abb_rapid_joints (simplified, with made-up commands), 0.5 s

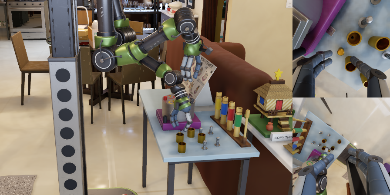R joints 21 -6 130 37 -102 129, 412 -282 1121, 0 0 -100, -71 -71 0, 34, tips 0 -27 145, 12 25 147, -12 25 146. L joints -43 9 61 12 -34 161, 415 -104 819, -3 4 -100, 59 -81 -5, 44, tips 0 31 145, 12 -30 147, -12 -30 147. Torso joints 821. Base. Camera 103 -1559 1501, 9 94 -34, 100 -9 1
T_ROB_R: MoveAbsJ [21.3,-6.5,130.5,36.8,-102.4,128.7], v10, fine, tool0;
T_ROB_R: g_MoveTo 34.5;
T_ROB_R: Set_thumb [0.0,-26.6,145.4];
T_ROB_R: Set_index [11.5,25.0,146.6];
T_ROB_R: Set_middle [-11.5,25.0,146.3];
T_ROB_L: MoveAbsJ [-42.8,9.2,60.9,11.8,-33.9,161.2], v10, fine, tool0;
T_ROB_L: g_MoveTo 43.7;
T_ROB_L: Set_thumb [0.0,30.9,145.3];
T_ROB_L: Set_index [11.5,-29.9,146.6];
T_ROB_L: Set_middle [-11.5,-29.9,146.8];
Set_torso [820.6];
Set_base [0.0,0.0,0.0];

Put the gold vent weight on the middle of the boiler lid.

T_ROB_R: g_MoveTo 34.7;
T_ROB_R: Set_thumb [0.0,-27.0,145.9];
T_ROB_R: Set_index [11.5,25.4,147.1];
T_ROB_L: MoveAbsJ [-42.6,11.7,52.8,14.2,-28.6,158.3], v80, fine, tool0;
T_ROB_L: g_MoveTo 31.8;
T_ROB_L: Set_thumb [0.0,24.5,145.3];
T_ROB_L: Set_index [11.5,-23.3,146.6];
T_ROB_L: Set_middle [-11.5,-22.4,146.8];
Set_base [0.1,0.1,0.0];
